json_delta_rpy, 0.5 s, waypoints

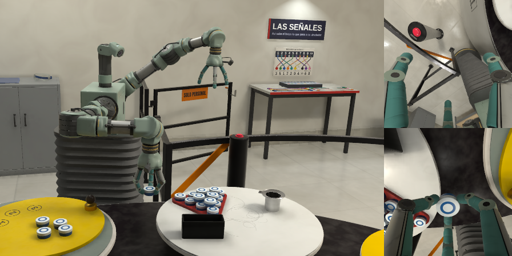R 290 -584 198, 0 -1 -100, -85 52 0, 40, tips 0 -28 146, 24 14 146, -24 14 146. L 560 102 500, 0 0 -100, 0 -100 0, 142, tips 0 82 147, 71 -41 147, -71 -41 147. Base. Camera 394 -2067 837, 3 97 -26, 100 -2 4

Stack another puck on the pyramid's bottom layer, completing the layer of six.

{"right": {"position": {"x": 102.0, "y": 87.0, "z": -12.6}, "rotation": {"roll": 0.1, "pitch": 0.3, "yaw": 12.9}, "grip": 0.18, "thumb": {"thumb_x": 0.0, "thumb_y": 8.8, "thumb_z": -3.2}, "index": {"index_x": -12.0, "index_y": -5.0, "index_z": -5.0}, "middle": {"middle_x": 12.0, "middle_y": -8.0, "middle_z": -5.0}}, "left": {"position": {"x": 0.3, "y": -0.1, "z": 0.1}, "rotation": {"roll": -0.1, "pitch": -0.1, "yaw": 0.0}}}
